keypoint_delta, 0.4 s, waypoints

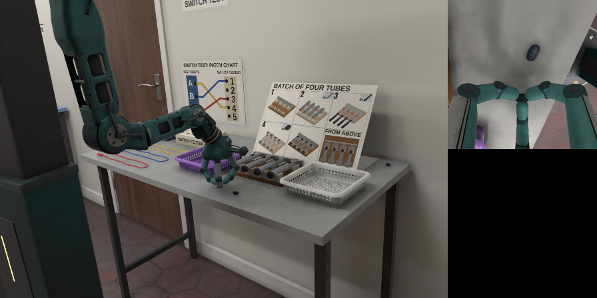R -45 444 1070, 0 100 0, -88 0 -48, 13, tips 0 -15 136, 12 7 136, -13 7 136. Base. Camera 458, -2 29 96, 100 8 0

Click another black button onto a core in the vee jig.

R500473500489499494511499506t500502499i497498498m504497498
